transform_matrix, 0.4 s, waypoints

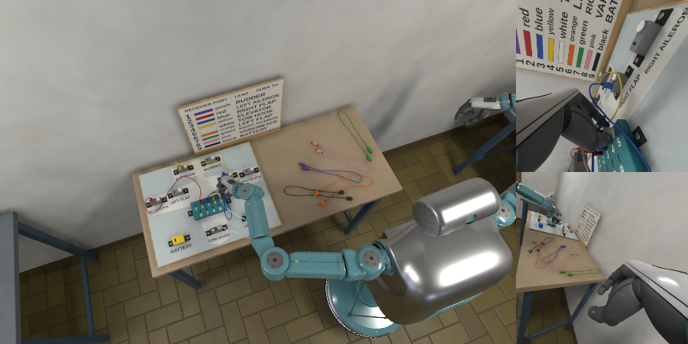R 471 -390 243, -4 31 -95, 75 63 18, 15, tips 15 26 124, 15 68 125, 6 44 74. L 575 623 60, 1 54 -84, -98 -16 -11, 4, tips 11 -30 125, 16 -54 126, 6 -45 63. Base. Camera 25 622 1356, 41 -13 -90, -33 -94 -2
right matrix: -0.658 0.752 -0.036 0.471 0.708 0.635 0.308 -0.390 0.255 0.177 -0.951 0.243; gripper: 0.015; thumb: 0.015 0.026 0.124; index: 0.015 0.068 0.125; middle: 0.006 0.044 0.074
left matrix: 0.198 -0.980 0.007 0.575 -0.827 -0.163 0.538 0.623 -0.526 -0.112 -0.843 0.060; gripper: 0.004; thumb: 0.011 -0.030 0.125; index: 0.016 -0.054 0.126; middle: 0.006 -0.045 0.063
base: 0.000 0.000 0.000

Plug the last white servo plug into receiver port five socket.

right matrix: -0.658 0.752 -0.037 0.471 0.709 0.635 0.308 -0.390 0.255 0.177 -0.951 0.243; index: 0.015 0.067 0.125; middle: 0.006 0.044 0.073
left matrix: 0.139 -0.990 0.015 0.574 -0.835 -0.109 0.540 0.625 -0.533 -0.087 -0.842 0.058; gripper: 0.000; thumb: 0.017 -0.052 0.118; index: 0.021 -0.032 0.117
base: 0.000 0.001 0.000
